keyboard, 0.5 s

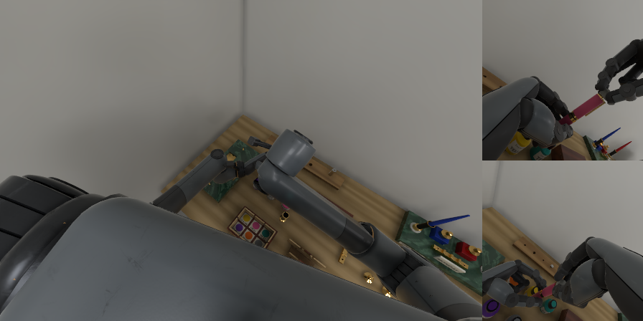R 145 496 293, 1 100 1, 57 -1 82, 7, tips 17 34 124, 24 56 124, 6 60 125, -14 43 56. L 145 587 296, 87 1 -50, -50 1 -87, 8, tips 17 -34 124, 25 -59 125, 6 -59 124, -14 -42 56. Base. Head 20 60. Camera 729, 0 87 50, 100 0 0

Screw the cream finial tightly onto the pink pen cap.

R> q17 z14 thumb 0 -10 -1 index 1 9 0 middle 0 9 0 ring 0 -2 4 L> x8
